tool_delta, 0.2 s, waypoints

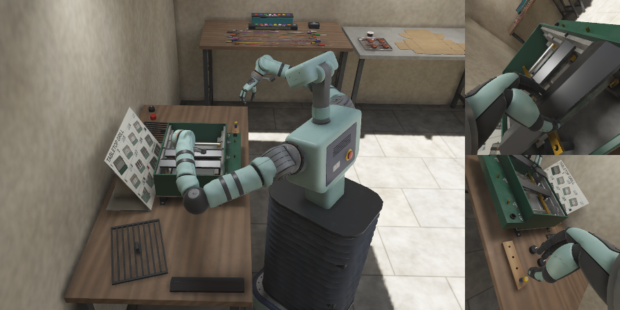R 91 964 1786, 0 100 0, -87 0 -49, 27, tips 12 20 104, 17 59 105, 3 59 105. L -168 1012 1321, -2 100 -1, -1 -1 -100, 51, tips 12 -7 105, 18 -71 105, 3 -72 105. Base. Camera 1176, 1 59 81, 100 -1 0

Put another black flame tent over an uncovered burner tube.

R501500500500500500501t500500500i500500500m500499500 L500499529500503500486t500486499i500509499m500506499 B500500500
